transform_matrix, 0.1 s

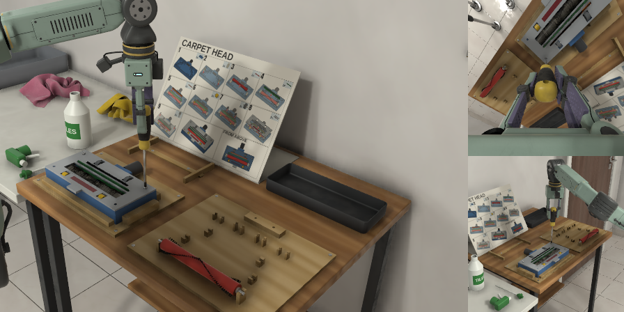R 685 138 214, 0 0 -100, 71 71 0, 31. Base. Camera 20 -667 706, 68 55 -48, 65 -76 4
matrix: -0.705 0.709 0.003 0.685 0.709 0.705 -0.003 0.138 -0.004 0.000 -1.000 0.214; gripper: 0.031
base: 0.000 0.000 0.000

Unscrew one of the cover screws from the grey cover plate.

matrix: -0.535 0.845 -0.001 0.685 0.845 0.535 0.004 0.138 0.004 0.002 -1.000 0.220; gripper: 0.022
